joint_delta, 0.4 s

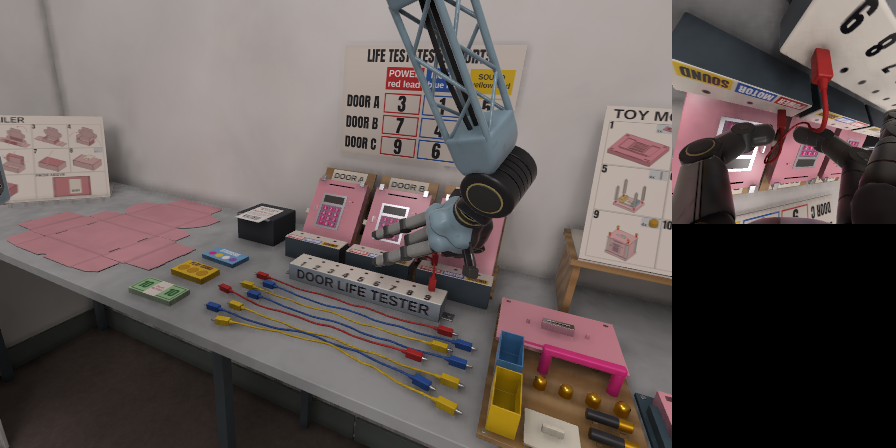R joints -31 64 -15 86 -86 -47 -40, 786 454 86, 12 68 -72, -98 21 3, 21, tips 0 -23 158, 30 124 157, 0 21 160, -30 122 159. Torso joints 590. Base. Camera 375 -188 402, 27 90 -34, 96 -27 5

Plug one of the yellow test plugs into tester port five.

R456456461539449552642499t500500500m500500500r500502498 B500500500
